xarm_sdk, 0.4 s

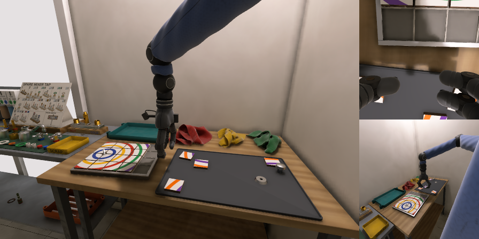R 679 -194 79, -1 1 -100, 91 41 -1, 51, tips 0 -38 161, 15 36 163, -15 36 163. Base. Camera 225 -571 390, 79 54 -29, 56 -83 -1
arm.set_servo_cartesian([678.8, -193.7, 79.5, -179.6, -0.7, 114.0])
arm.set_gripper_position(286)
arm.move_thumb(0.0, -37.5, 161.3)
arm.move_index(15.2, 36.3, 162.6)
arm.move_middle(-15.2, 36.2, 162.5)
base.move(0.0, 0.0, 0.0)

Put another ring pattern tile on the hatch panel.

arm.set_servo_cartesian([753.6, -276.3, 54.8, -179.9, -0.3, 113.0])
arm.set_gripper_position(288)
arm.move_thumb(0.0, -37.6, 161.3)
arm.move_index(15.2, 36.5, 162.7)
arm.move_middle(-15.2, 36.5, 162.6)
